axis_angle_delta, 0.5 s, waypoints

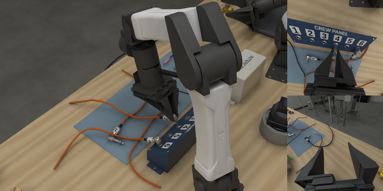R 291 -350 119, 80 48 -36, 55 -82 13, 75. L 240 149 80, -26 5 -96, 18 98 0, 13. Camera -7 691 724, 38 -61 -69, -87 -50 -3

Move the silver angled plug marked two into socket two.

left position: 1.1 -0.4 1.6; rotation: 0.31 0.94 0.11 0.3; gripper: 0.3
